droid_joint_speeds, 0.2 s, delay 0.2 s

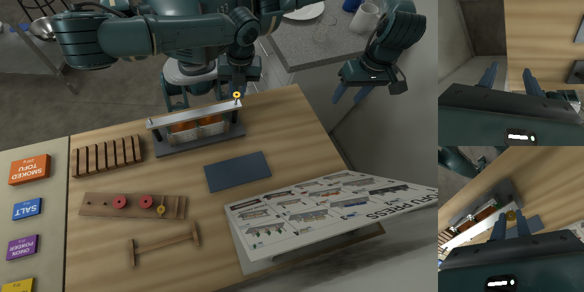R joints 121 5 -96 109 -62 78 -61, 291 58 168, 1 0 -100, 33 94 1, 21. L joints 136 67 -124 107 -72 94 21, 409 351 182, 1 1 -100, -26 -97 -1, 54. Torso joints 394. Base. Camera 692 -110 669, -44 12 -89, 28 96 -1

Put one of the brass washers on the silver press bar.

[-0.04, 0.00, -0.01, -0.03, 0.01, 0.01, -0.03, 1.00, 0.00, 0.00, 0.00, 0.00, 0.00, 0.00, 0.00, 0.51, 0.000, 0.000, 0.000, 0.00]
